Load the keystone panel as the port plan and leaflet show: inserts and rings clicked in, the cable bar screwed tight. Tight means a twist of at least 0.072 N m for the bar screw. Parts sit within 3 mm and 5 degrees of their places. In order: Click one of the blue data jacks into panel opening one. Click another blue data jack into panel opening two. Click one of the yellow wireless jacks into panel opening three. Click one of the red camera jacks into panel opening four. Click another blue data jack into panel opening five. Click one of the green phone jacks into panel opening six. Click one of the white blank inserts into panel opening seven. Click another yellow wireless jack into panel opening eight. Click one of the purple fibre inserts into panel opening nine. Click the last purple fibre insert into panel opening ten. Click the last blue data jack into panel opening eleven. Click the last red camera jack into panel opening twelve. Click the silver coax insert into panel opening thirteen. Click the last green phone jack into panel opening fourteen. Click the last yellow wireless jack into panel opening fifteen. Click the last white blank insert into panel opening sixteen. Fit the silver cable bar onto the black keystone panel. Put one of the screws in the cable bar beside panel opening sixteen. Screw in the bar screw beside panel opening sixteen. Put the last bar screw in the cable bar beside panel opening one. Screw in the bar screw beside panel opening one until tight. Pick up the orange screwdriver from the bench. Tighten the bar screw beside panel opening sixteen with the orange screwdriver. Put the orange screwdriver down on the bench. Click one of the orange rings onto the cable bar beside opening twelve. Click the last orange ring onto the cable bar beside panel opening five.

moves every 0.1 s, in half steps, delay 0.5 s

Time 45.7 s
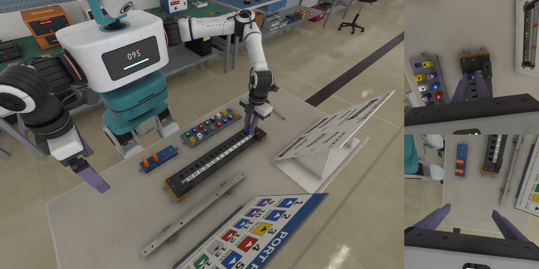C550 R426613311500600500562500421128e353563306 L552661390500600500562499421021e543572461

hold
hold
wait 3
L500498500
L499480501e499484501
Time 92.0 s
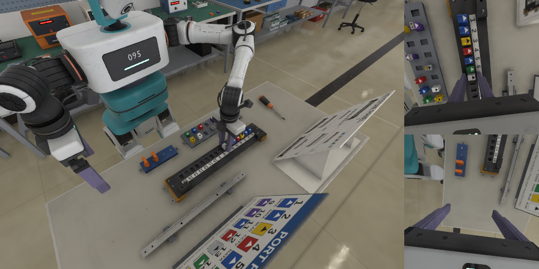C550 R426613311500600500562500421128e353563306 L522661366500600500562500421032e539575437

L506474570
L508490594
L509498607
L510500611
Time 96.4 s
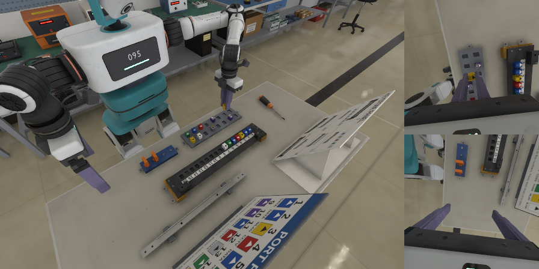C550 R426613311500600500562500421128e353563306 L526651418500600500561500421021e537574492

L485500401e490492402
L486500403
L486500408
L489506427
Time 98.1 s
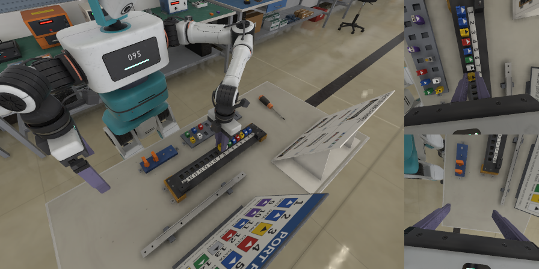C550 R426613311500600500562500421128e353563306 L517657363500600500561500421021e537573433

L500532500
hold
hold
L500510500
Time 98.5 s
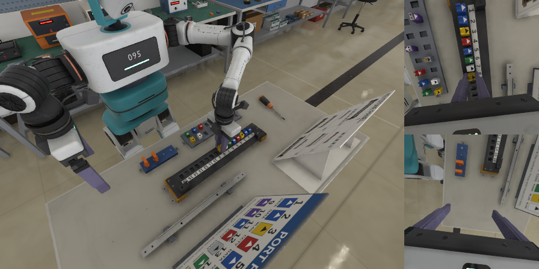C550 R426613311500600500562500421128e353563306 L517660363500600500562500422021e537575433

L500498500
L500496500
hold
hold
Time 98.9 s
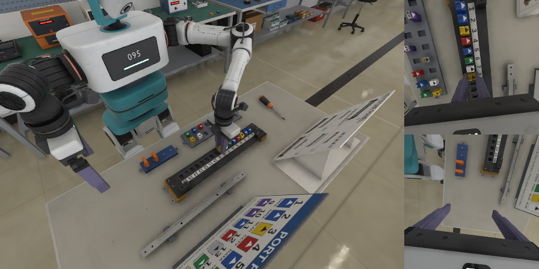C550 R426613311500600500562500421128e353563306 L517661363500600500562500422021e537576433

hold
L500500500
hold
hold
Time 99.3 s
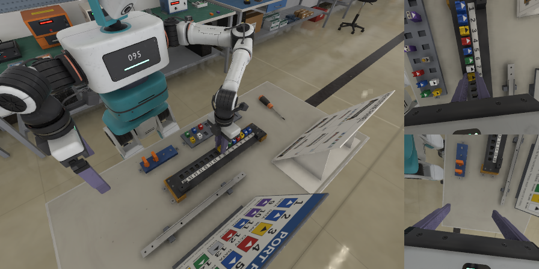C550 R426614311500600500562500421128e353563306 L517661363500600500562500422021e537576433

hold
L500500500500500500511
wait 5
L500498500
L500482500
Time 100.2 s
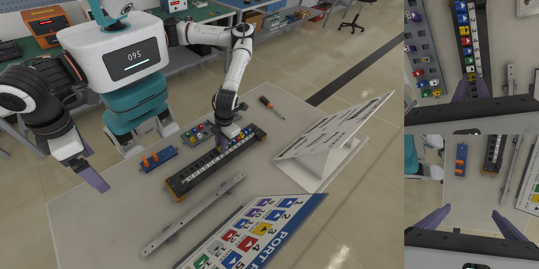C550 R426613311500600500562500421128e353563306 L517661363500600500562500422021e537576433

L500460503
L505452517
L512456535
L520472562
L526490587
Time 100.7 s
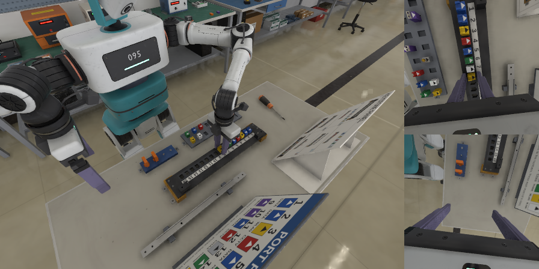C550 R426613311500600500562500421128e353563306 L517661363500600500562500422032e537575433

L531500598
L532502603
L533500604
L532500605e495502612
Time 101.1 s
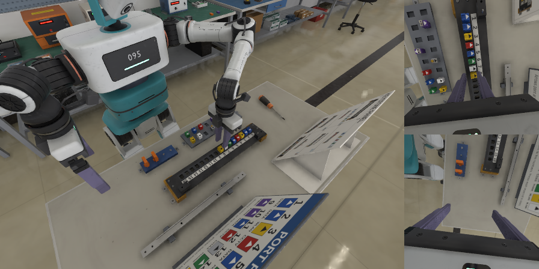C550 R426613311500600500562500421128e353563306 L518652366500600500562500422032e539571438

L532500603503502500500
L531502598
L525516579
L518532556
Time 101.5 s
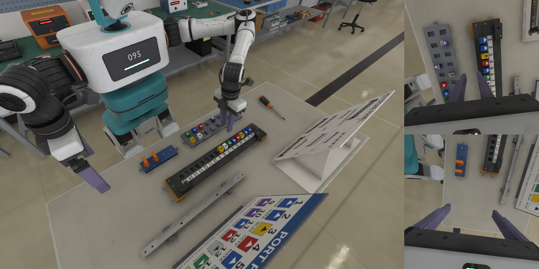C550 R426613311500600500562500421128e353563306 L524650384500600499562499421032e543571460

L509542532
L504542510
L500528500
L500510500
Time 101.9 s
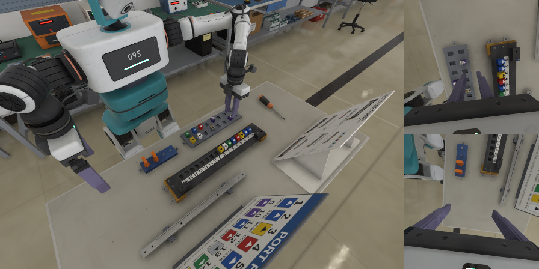C550 R426613311500600500562500421128e353563306 L532650410500600499561499421032e540573484

hold
hold
L500518500
L499534499
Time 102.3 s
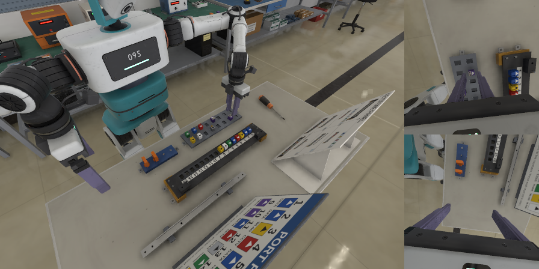C550 R426613311500600500562500421128e353563306 L534659418500600500561500421032e537577491

L499536499
L500528500
L500516500
L499506501
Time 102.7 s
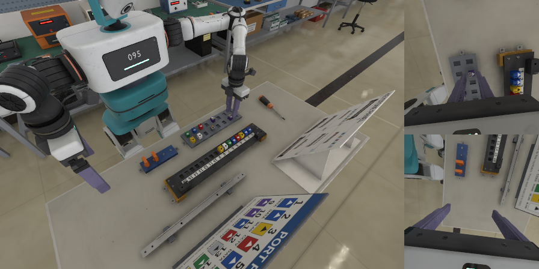C550 R426613311500600500562500421128e353563306 L534660418500600500561500421032e537577491

hold
L500500500500500500468
hold
hold
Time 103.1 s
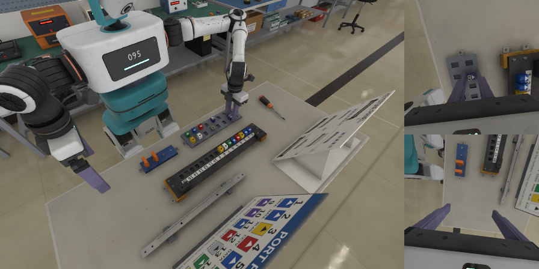C550 R426613311500600500562500421128e353563306 L534667418500600500561500421032e538579489

hold
L500496500
L500482500
L500464500
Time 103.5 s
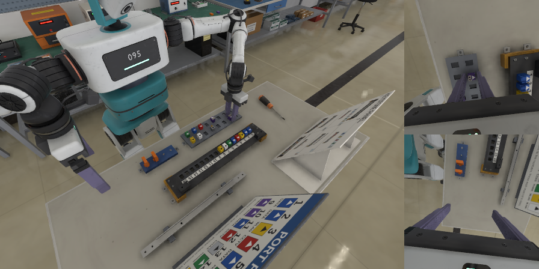C550 R426613311500600500562500421128e353563306 L534668418500600500561500421032e538579489

L499442499e495480510
L498430494e498478504
L492444475e507478481
L482468452
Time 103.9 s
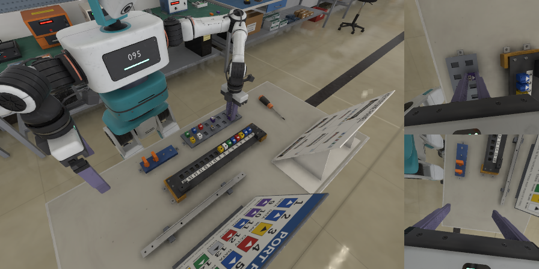C550 R426613311500600500562500421128e353563306 L534667418500600500561500421021e538579489

L473486425500500500500
L466494404
L461500398
L461500396e506488386
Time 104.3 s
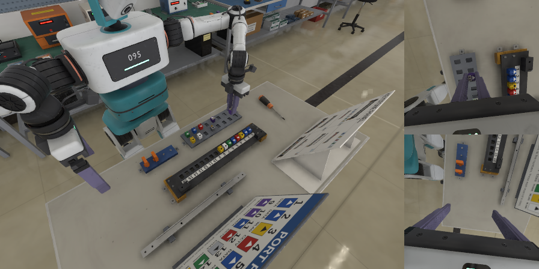C550 R426613311500600500562500421128e353563306 L533654416500600500561500421021e537576491

L462500397e497488391
L462500397
L462500397
L464500399
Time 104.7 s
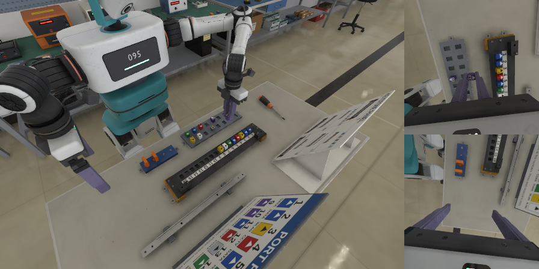C550 R426613311500600500562500421128e353563306 L527651399500600501561501421021e542572474

L471506416
L478512439
L488522465
L495532486
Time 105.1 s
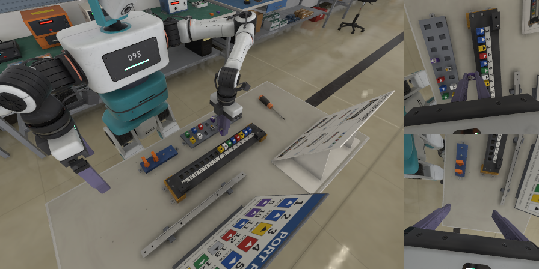C550 R426613311500600500562500421128e353563306 L519651376500600501561501421021e541570449

L500522497
hold
hold
L500500500
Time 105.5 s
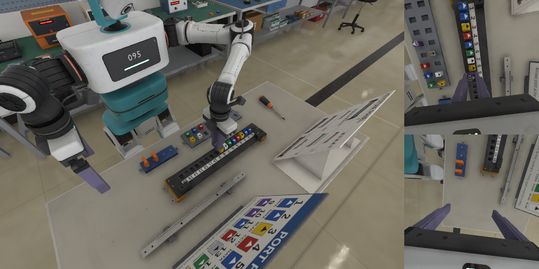C550 R426613311500600500562500421128e353563306 L513653360500600500561500421021e536572431

L500502500
L500510500
L500520500500498500500
L500524500
L501522501
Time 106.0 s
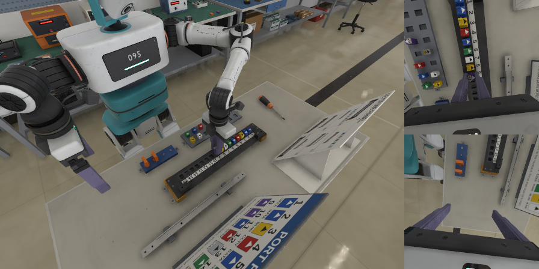C550 R426613311500600500562500421128e353563306 L512657359500600500561500421021e535574429

L501522501
L501524501
L501526501
L500522500
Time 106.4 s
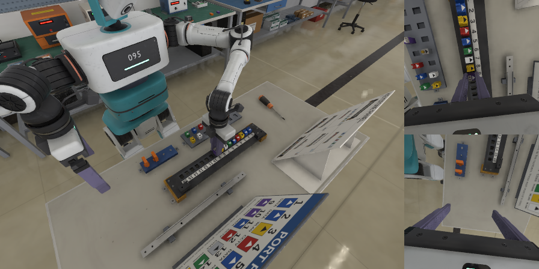C550 R426613311500600500562500421128e353563306 L512660359500600500562500422021e535575429

L500510500
L500498500
L500496500
hold
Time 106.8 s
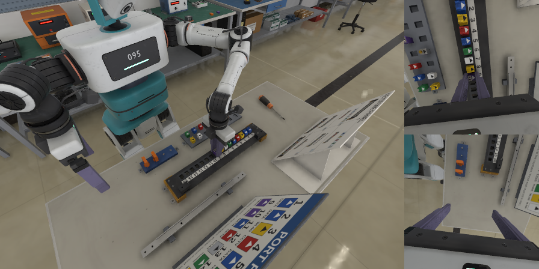C550 R426613311500600500562500421128e353563306 L512661359500600499562500421021e535577428

hold
hold
L500500500
hold
hold
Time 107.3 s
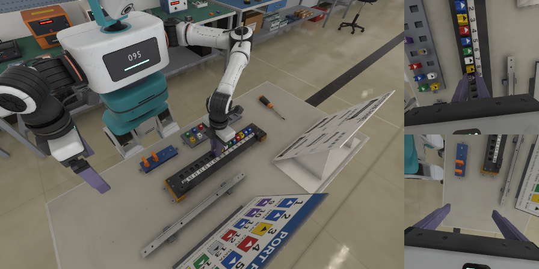C550 R426614311500600500562500421128e353563306 L512661359500600500562500421021e536577429

hold
L500500500500500500511
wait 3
L500498500
L500482500
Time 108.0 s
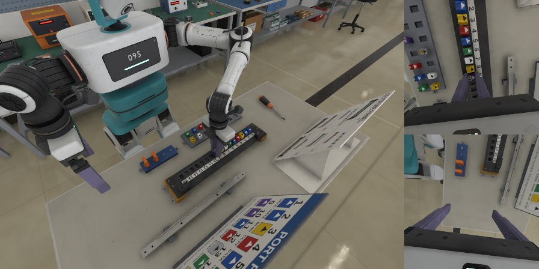C550 R426613311500600500562500421128e353563306 L512661359500600500562500421021e535577428

L500460503
L499452517
L501456534
L499472562
L497490588
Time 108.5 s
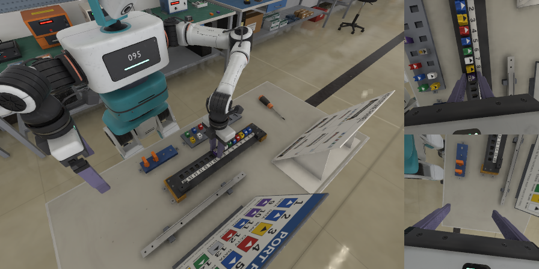C550 R426613311500600500562500421128e353563306 L512661359500600500562500421032e535577428

L499498602
L498500606
L496502607
L498502609
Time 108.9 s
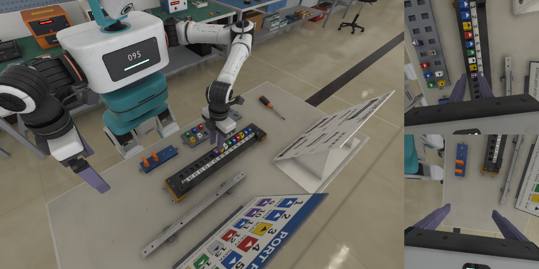C550 R426613311500600500562500421128e353563306 L512652362500600499562499421032e537572433

L499502605e498500600
L498502600
L498516582
L501534558
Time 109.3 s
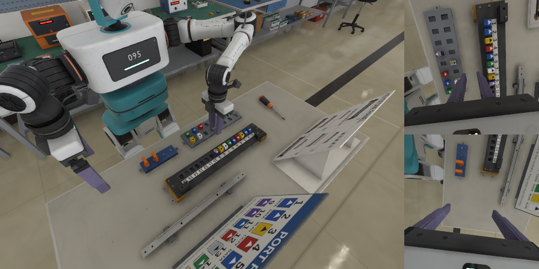C550 R426613311500600500562500421128e353563306 L512650381500600499562499422032e542571452

L501542531
L499542511
L499528501
L500510500
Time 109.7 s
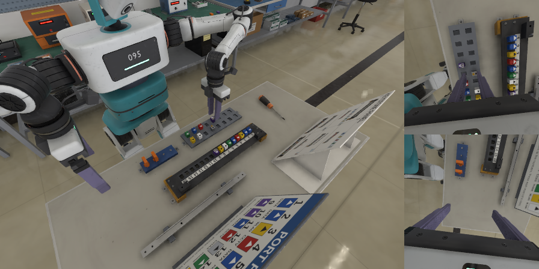C550 R426613311500600500562500421128e353563306 L511650406500600499562499421032e542572475

hold
hold
L500518500
L499534499500502500500
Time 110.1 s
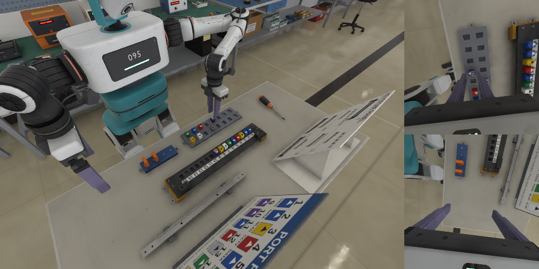C550 R426613311500600500562500421128e353563306 L511659414500600499562500421032e540576482

L499536499
L500528500500500500468
L500516503
hold
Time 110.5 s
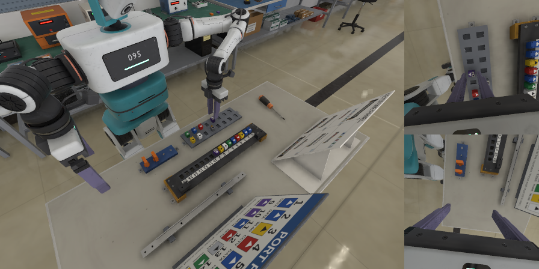C550 R426613311500600500562500421128e353563306 L511660414500600500562500421032e540577482

L500500500
hold
hold
L500498500
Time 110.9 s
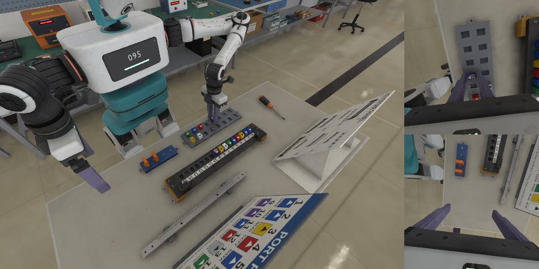C550 R426613311500600500562500421128e353563306 L511667414500600500561500421032e541579480

L500482500
L499464499
L499442499e497474505
L500430494500494500500e497466503
L500444482500472500500
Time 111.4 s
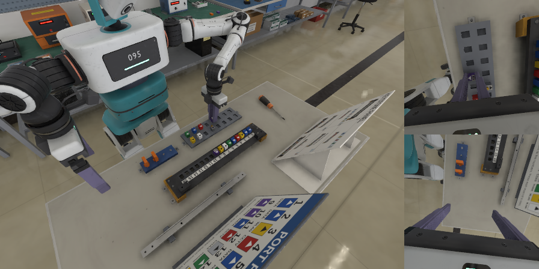C550 R426613311500600500562500421128e353563306 L511668415500600500561500421021e541580480

L499466466500446500500
L497486449501424501500
L497496439500410500500e508486431
L495500437500404500500
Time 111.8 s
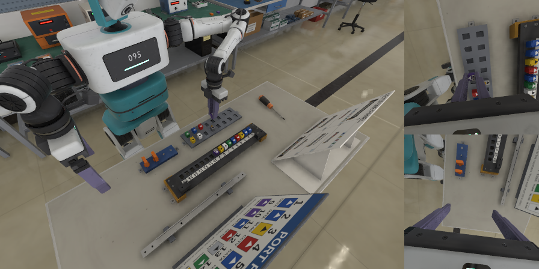C550 R426614311500600500562500421128e353563306 L511658414500600499562500422021e540577482

L497500436499402499500
L496500435499400499500
L496500435499400499500
L496500435497402500500e494492442
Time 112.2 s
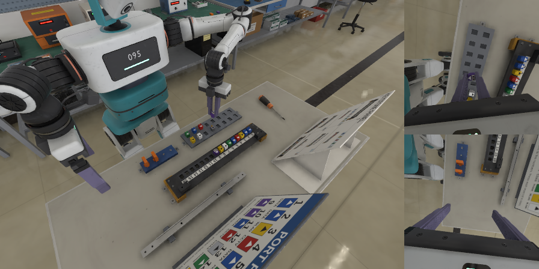C550 R426613311500600500562500421128e353563306 L510651405500600500590500457021e542572475

L497500436497402500500e490490440
L497500436499402499500
L497500436500402500500
L497500436499402499500
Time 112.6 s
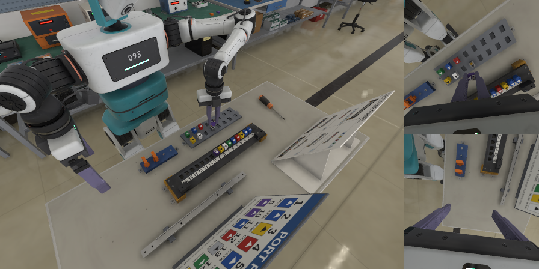C550 R426613311500600500562500421128e353563306 L510651391500600501595499531021e542571459

L497500436499400499500
L497500436499400499500e477492443
L495500437500404500500
L495504446500418500500
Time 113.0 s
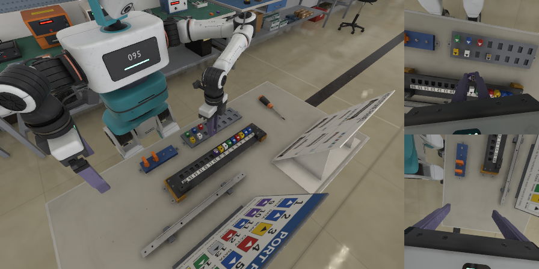C550 R426613311500600500562500421128e353563306 L509651377500600501549499587021e540569445

L497512457497436500500
L500524476497462500500
L501532492500486500500
L500522497500496500500
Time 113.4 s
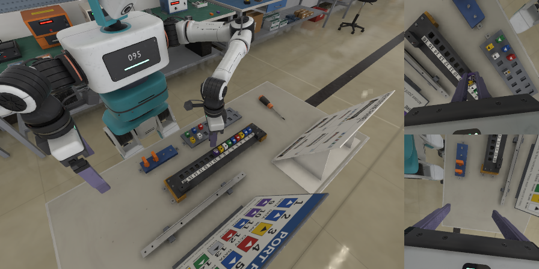C550 R426613311500600500562500421128e353563306 L508651363500600501476499597021e536569432

hold
hold
hold
L499510501
